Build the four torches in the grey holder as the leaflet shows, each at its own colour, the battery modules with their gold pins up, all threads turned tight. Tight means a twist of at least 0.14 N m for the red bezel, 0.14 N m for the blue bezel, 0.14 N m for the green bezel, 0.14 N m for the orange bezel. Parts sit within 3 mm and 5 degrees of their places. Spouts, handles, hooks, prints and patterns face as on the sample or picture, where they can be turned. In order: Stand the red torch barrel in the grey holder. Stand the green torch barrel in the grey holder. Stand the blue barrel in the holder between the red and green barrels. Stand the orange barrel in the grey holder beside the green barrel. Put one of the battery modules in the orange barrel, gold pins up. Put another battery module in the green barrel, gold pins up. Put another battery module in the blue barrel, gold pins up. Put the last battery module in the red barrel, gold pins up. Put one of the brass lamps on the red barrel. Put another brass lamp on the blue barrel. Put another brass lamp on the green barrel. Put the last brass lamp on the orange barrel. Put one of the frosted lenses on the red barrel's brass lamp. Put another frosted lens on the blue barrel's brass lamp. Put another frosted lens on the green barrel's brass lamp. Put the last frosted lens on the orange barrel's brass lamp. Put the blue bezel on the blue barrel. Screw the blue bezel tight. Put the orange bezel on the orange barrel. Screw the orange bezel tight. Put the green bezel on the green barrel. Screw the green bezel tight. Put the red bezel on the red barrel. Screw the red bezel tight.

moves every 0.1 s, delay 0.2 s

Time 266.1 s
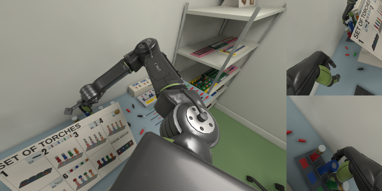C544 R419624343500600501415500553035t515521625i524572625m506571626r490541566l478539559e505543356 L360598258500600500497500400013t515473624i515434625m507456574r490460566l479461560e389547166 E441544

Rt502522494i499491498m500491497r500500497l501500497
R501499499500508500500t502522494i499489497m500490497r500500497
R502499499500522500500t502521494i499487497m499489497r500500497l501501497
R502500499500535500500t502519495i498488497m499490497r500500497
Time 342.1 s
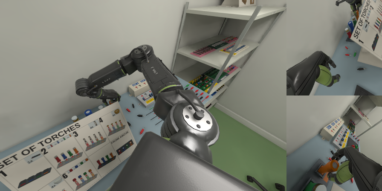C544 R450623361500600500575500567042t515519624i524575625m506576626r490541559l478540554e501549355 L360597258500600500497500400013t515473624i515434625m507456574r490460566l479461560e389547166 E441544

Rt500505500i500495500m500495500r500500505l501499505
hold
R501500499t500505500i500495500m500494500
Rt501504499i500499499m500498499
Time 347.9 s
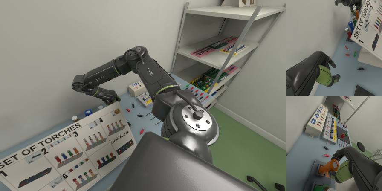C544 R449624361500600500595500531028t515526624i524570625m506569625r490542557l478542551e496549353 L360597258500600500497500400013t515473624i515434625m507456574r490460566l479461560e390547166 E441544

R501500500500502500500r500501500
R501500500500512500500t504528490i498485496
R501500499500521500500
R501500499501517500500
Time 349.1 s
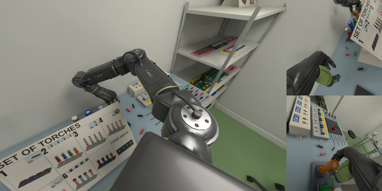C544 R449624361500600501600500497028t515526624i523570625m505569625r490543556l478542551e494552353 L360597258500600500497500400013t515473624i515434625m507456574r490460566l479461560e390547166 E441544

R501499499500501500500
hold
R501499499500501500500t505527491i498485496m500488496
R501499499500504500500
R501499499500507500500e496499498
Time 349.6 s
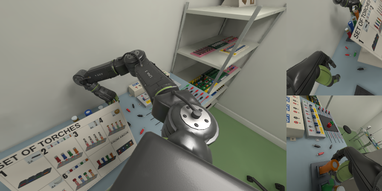C545 R449624361500600501599500487028t514526624i524570626m505569625r490543556l478542551e493552353 L360597258500600500497500400013t515473624i515434625m507456574r490460566l479461560e390547166 E441544

R501499499500506500500
Rt505526491i498486496m500488495
hold
Rt506526491
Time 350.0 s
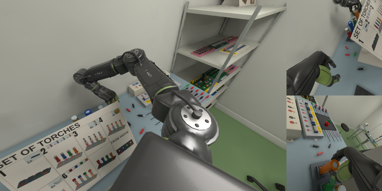C545 R449623361500600500598500480028t514526624i524570626m505569625r490543556l478542551e493551352 L360596258500600500497500400013t515473624i515434625m507456574r490460566l479461560e390547166 E441544

Rt506527491m500487495
hold
hold
R502499498
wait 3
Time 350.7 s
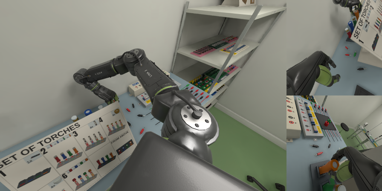C545 R449623361500600500598500480028t514526624i524570625m506569625r490543556l478542551e493551352 L360596258500600500497500400013t515473624i515434625m507456574r490460566l479461560e390546166 E441544

R501499499500504500500
R501499499500507500500
R501500499500506500500t506528490i498485496
hold
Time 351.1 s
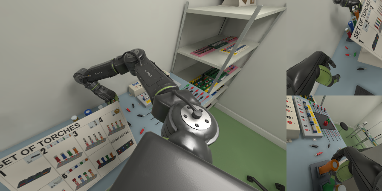C545 R449623360500600500597500476028t514526624i524570625m506569625r490543556l478542551e493551352 L360596258500600500497500400013t515473624i515434625m507456574r490460566l479461560e390546166 E441544

R501499499
hold
R501499499500501500500
R501499499500507500500
R501499499500512500500t507527490
R501499499500509500500
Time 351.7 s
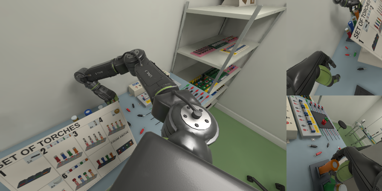C545 R449623361500600501596500473028t514526624i524570625m506569625r490543556l478542551e493552352 L360596258500600500497500400013t515473624i515434625m507456574r490460566l479461560e390546166 E441544

R501499499500504500500
hold
Rt508528490
Rt506522493i498488497m500490496
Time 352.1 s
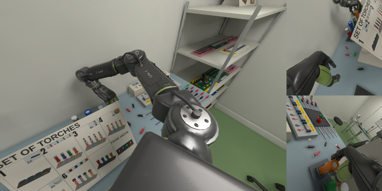C545 R449623361500600500592500462028t514526624i524570625m506569625r490543556l478542551e493552352 L360596258500600500497500400013t515473624i515434625m507456574r490460566l479461560e390546166 E441544

Rt502508498i499496499m500496499
Rt500499500i500501500m500501500
R501499499500500500500t500497500i500503500m500503500
Rt500496500i500505500m500505500
Rt501493500i499506500m500506500r500498503l500498504
R501499500500498500500t501495500i500502500m500503500r500497504l500499503
R501499500500493500500r500498506l501498506
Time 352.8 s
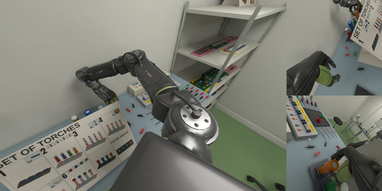C545 R449623361500600500593500462036t514522624i524574625m506573625r490543556l478542551e493553353 L360596258500600500497500400013t515473624i515434625m507456574r490460566l479461560e390546166 E441544

R501499499500486500500i500499500l501500503
R501499499500473500500l500500503
R502499499500461500500r500500502l500500502
R502499499500456500500r500500502
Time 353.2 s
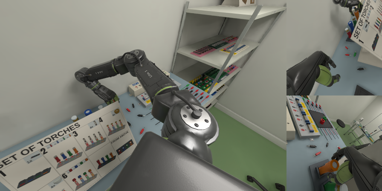C545 R449623361500600500596500472043t514518624i524576626m506576625r490540562l479540556e493552352 L360596258500600500497500400013t515473624i515434625m507456574r490460566l479461560e390546166 E441544

R502498499499456500500r500500502
R502499499499464500500r500500502l501500501e507489502
R501499500500473500500
R501499500500486500500
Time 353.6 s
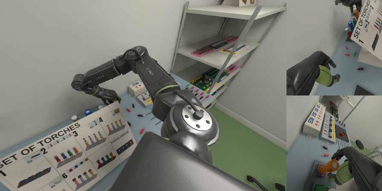C544 R450623361500600500594500535043t514518624i524576626m506576625r490540565l478540558e496549353 L360596258500600500497500400013t515473624i515434625m507456574r490460566l479461560e390546166 E441544

R501499499500495500500l500499501
R501499499
hold
hold
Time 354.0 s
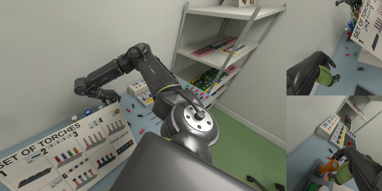C545 R449624361500600500581500558043t514518624i524576626m506576625r490540566l479539559e498547354 L360597258500600500497500400013t515473624i515434625m507456574r490460566l479461560e389547166 E441544

hold
R501499500t501511500i500489500m500489500
Rt501509499i499495499m500496499r500500499l500500499
Rt500502501i500496500m500497500r500500501l500501500
Rt500504499i499495499m500497499r499500500
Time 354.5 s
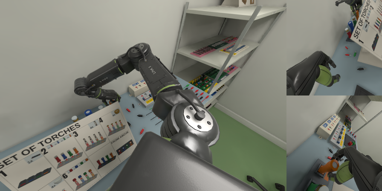C544 R449624361500600500582500558033t515523624i524571626m506570625r490540566l479539560e498547354 L360597258500600500497500400013t515473624i515434625m507456574r490460566l479461560e390547166 E441544

R501499500500501500500t502520495i499486497m500489497r500500498l501500498
R501499499500503500500t504536486i498480494m499483493r500500497l501500497
R501499499500509500500t505540484i497479493m499482493r500500497
R501498499500515500500t505540483i497478492m499481492r500500497l501500497
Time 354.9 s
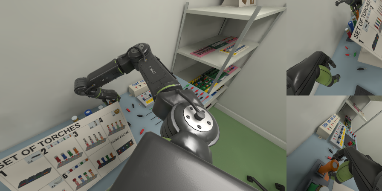C545 R450624361500600500582500557029t515524624i524569625m506568624r490540565l479539558e498547354 L360597258500600500497500400013t515473624i515434625m507456574r490460566l479461560e389547166 E441544

R501499499501517500500i497478493r500500497
R501499499501516500500t508537485i497480494m500482493r500500497l500500498
R501499499500510500500t509533487i497482495m500483494r500500497l500500498
Rt511529490i497485496m500486495l500500498
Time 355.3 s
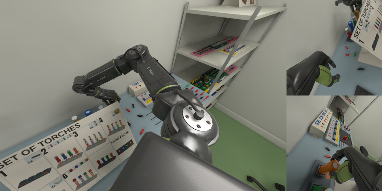C545 R450624361500600501592500538027t510525624i525567625m506568624r490540561l479539555e496548353 L360597258500600500497500400013t515473624i515434625m507456574r490460566l479461560e390547166 E441544

Rt512524493i497488497m499488496r500501497l500501498
Rt512520495i497490497m499489497l500501498
Rt509514497i498493498m499493498r500501499
Rt502505499i499497499m500497499r500500501l500499501
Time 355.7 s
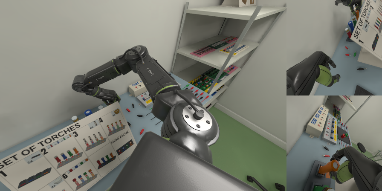C545 R450624361500600500594500533028t510525624i525567626m506569625r490540558l479540552e495549353 L360597258500600500497500400013t515473624i515434625m507456574r490460566l479461560e390547166 E441544

Rt498500500i500501500m501501500r500499501
R501499499500500500500t498498500i500503500m501503500r500499501
Rt499496500i500504500m500505500
R501499499500499500500t502492500i499508500m500509500r500500502l500500503
R501499500500498500500t504495500i499505500m500505500r500501505
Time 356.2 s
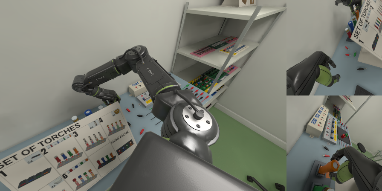C545 R450624361500600500594500534033t510522624i525570626m507571625r490540558l478539553e495549353 L360597258500600500497500400013t515473624i515434625m507456574r490460566l479461560e390547166 E441544

R501499500500494501500t504498500m500501500l501500502
R501498500500488501500t503501500m499498500r500500504l501500502
R501498499500482500500
R501499499500479500500m500499500r500500502l500500502
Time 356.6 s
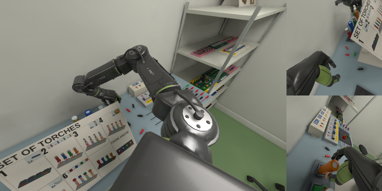C545 R450624361500600500592500540044t513517624i524576626m507577625r490540563l479539556e496548353 L360597258500600500497500400013t515473624i515434625m507456574r490460566l479461560e390547166 E441544

R501499500500486500500i499499500l500500502
Rr500500501
Rl500500502
Rl500500501
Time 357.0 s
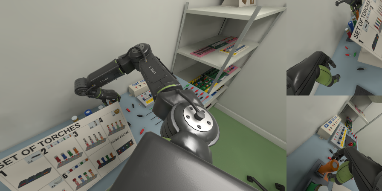C544 R449624361500600500580500560043t514518624i524576626m506576625r490540565l479539558e498547354 L360597258500600500497500400013t515473624i515434625m507456574r490460566l479461560e389547166 E441544

R501499499t501505500i500494500m500494500
Rt501511500m500490500
Ri500494500m500495500
Rt500499500i500498500m500499500
R501499499t501513497i499491498m499493497r500500499l500500499
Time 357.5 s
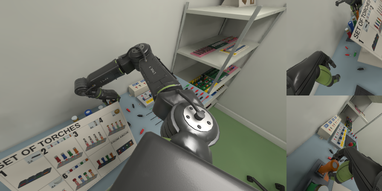C545 R450624361500600500580500560032t515523624i524571626m507570626r490540566l479539560e499547354 L360597258500600500497500400013t515473624i515434625m507456574r490460566l479461560e390547166 E441544

Rt503529490i498484495m499485494r500500497l501500497
R501499499500502500500t504540483i498479493m499481492
R501499499500509500500r500500497l501501497
R501499499500515500500i497477493m500481493r500500497
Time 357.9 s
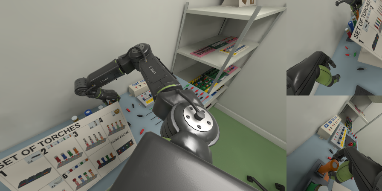C545 R450624361500600500580500560028t515525624i524569625m506567625r490540564l479539558e499547354 L360597258500600500497500400013t515473624i515434625m507456574r490460566l479461560e390547166 E441544

R500499499500517500500t506536485i496479493m500482493l500500498
R500499499500516500500t507532488i496481494m499483494r500500497l500500498
R501499499500510500500t509527491i497484495m499486494l500500498
Rt511522494i497487497m499488496r500501497l500501498
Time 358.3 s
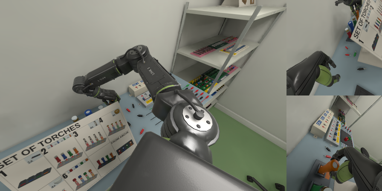C545 R449624361500600500591500541027t509526623i525568625m507568625r491540561l479540555e496548353 L360597258500600500497500400013t515473624i515434625m507456574r490460566l479461560e390547166 E441544

Rt512518495i498489497m500490496l500501498
Rt511516496i498490497m500491497r499501498
Rt510514497i498491498m500492498r499501499l500501499
R501499499500504501500t508519495i497489497m499490497l500501499
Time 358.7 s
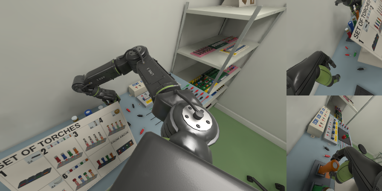C545 R450624361500600500593500536028t512525624i525568626m506568625r491541557l479541552e496549353 L360597258500600500497500400013t515473624i515434625m507456574r490460566l479461560e390547166 E441544

R500499499500508501500t508525492i497487496m499487495r500502499
R500499499500506500500t508527492i497485496
Rt508528491m500486495
Rt508530490i497484495m500485494
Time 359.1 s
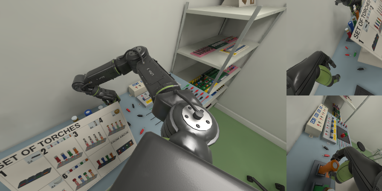C545 R449624361500600500595500531028t514524624i525568625m506568625r490542556l478542551e496549353 L360597258500600500497500400013t515473624i515434625m507456574r490460566l479461560e389547166 E441544

R501499499t508529490m500486494
R501499499500501500500t508527491i497485495m499486495
R501499499500505500500
R501499499500508500500t509526492i497486496m499487496
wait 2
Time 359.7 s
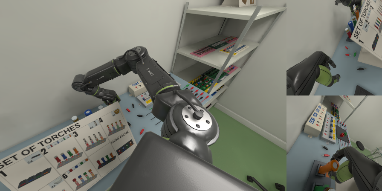C545 R449624361500600500596500528028t514524624i525568625m506568625r490543556l478542551e495550353 L360597258500600500497500400013t515473624i515434625m507456574r490460566l479461560e389547166 E441544

R501499499500505500500t509524492i497487496m500488495
R501499499500509500500t509523493
hold
Rt510523493m500489496
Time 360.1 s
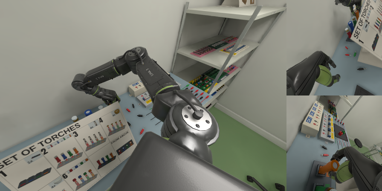C545 R449624361500600500598500522028t513524624i525568625m506568626r490543556l478542551e495550353 L360597258500600500497500400013t515473624i515434625m507456574r490460566l479461560e390547166 E441544

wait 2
Rt506512497i498493498m500494498
Rt499500500i500499500m500499500
Rt500498500i500502500m500502500
Rt500496500i500504500m500504500
Rt501494500i500508500m500508500r500499502l500499501
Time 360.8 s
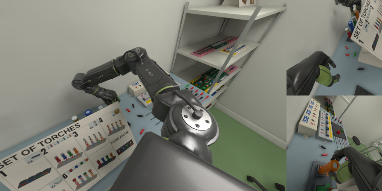C545 R450624361500600500599500517030t513523624i525569625m506568625r490543556l478542551e494550353 L360597258500600500497500400013t515473624i515434625m507456574r490460566l479461560e390547166 E441544

R501498499t502495500i499507500r500497503l500500503
R501489499i499503500r500498506l500499503
R501481499t501500500r500499504l501498505e499484498
R501482499501496500500l500499503e498480497
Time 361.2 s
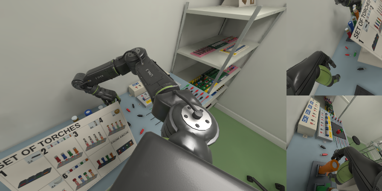C545 R450624360500600500599500516043t513517624i525576626m506576626r490541558l478541552e494550353 L360597258500600500497500400013t515473624i515434625m507456574r490460566l479461560e390547166 E441544

R501486499501489500500r500500502l500500503
R503491499500480500500r500500502l500500502
R505494500499473500500r500500502
R509494501499468500500r500500502
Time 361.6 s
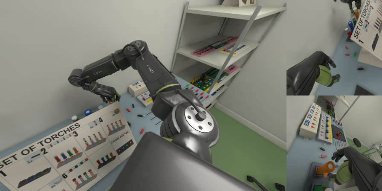C544 R449617360500600501597500524044t514517624i524577625m506577626r490540562l478540557e495543353 L360596258500600500497500400013t515473624i515434625m507456574r490460566l479461560e390547166 E441544

R515493503500467500500r500500502l501500501
R527492507500469500500r500500502
R538491511500474500500l500499501
R548493514500481500500
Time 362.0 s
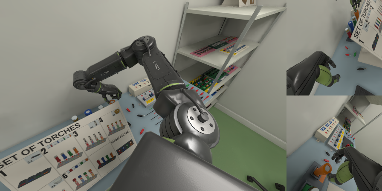C545 R453614361500600500576500565044t514517624i524577625m506577626r490540565l478540559e504540355 L360596258500600500497500400013t515473624i515434625m507456574r490460566l479461560e390547166 E441544

R555494516500488500500
R558494514499497500500
R557493512500505500500
R548492508500516500500
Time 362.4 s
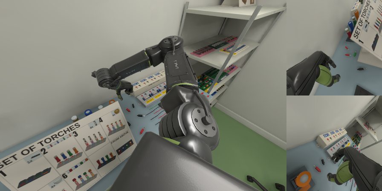C545 R473611367500600501553500585044t514517624i524577625m506577626r490540566l478539560e532542357 L360596258500600500497500400013t515473624i515434625m507456574r490460566l479461560e389547166 E441544

R538492504500526500500
R526492501501532499500
R516493499501534499500e492491502
R510494499500534499500e486486504
